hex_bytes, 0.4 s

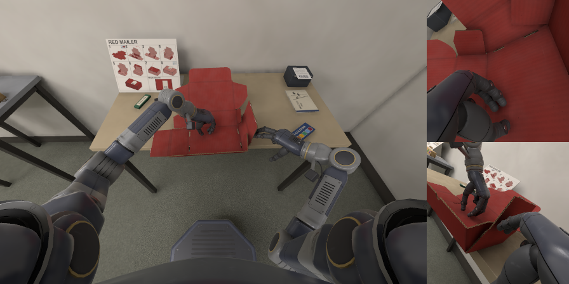R 197 492 320, -47 84 28, -55 -53 65, 96, tips 15 -12 123, 23 104 125, 6 107 125, -10 40 66, -21 39 59. L -35 541 434, -3 100 -1, -91 -3 -41, 20, tips 15 -30 125, 24 -64 126, 6 -64 125, -10 -40 66, -21 -39 59. Base. Head 0 55. Camera 1319, 0 82 57, 100 0 0

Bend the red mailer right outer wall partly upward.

91593587E97D8676CC0008008008008058127FC800800800800800800800800800800800800800800800BF98008008007F380680B800800800800800800800800800800800800800800
